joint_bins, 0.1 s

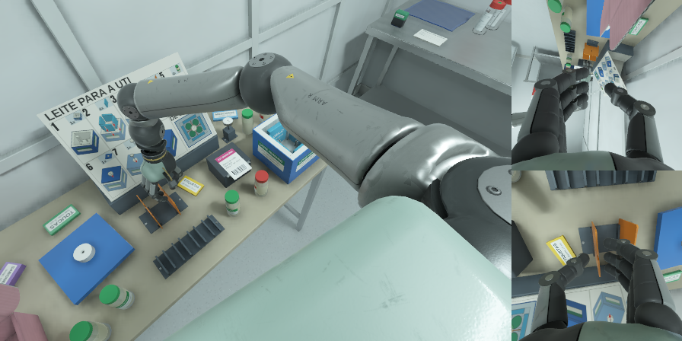R joints 79 7 -100 61 -70 2 42, 587 -11 127, -4 12 -99, -19 97 12, 21, tips 0 -21 145, 23 19 146, 0 18 146, -23 19 147. L joints 43 103 -43 101 -60 47 -48, 442 461 411, 30 -64 -70, 91 42 0, 24, tips 0 21 145, 23 -20 146, 0 -20 146, -23 -20 146. Torso joints 921. Base. Camera 117 -34 786, 48 -30 -82, -53 -85 0

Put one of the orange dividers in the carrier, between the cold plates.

128 127 128 127 128 128 128 44 128 128 128 128 128 128 128 128 128 128 128 128 128 128 128 128 128 128 128 49 128 128 128 128 128 128 128 128 128 128 128 128 128 128 128 128
